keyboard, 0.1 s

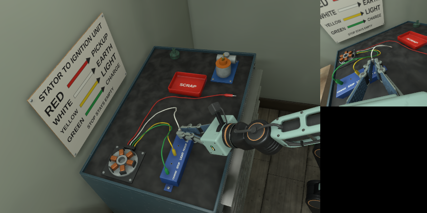R -68 706 512, -69 51 51, 59 0 80, 9. Camera 1742, -15 74 66, 98 20 0

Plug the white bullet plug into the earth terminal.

> d1 f3 x9
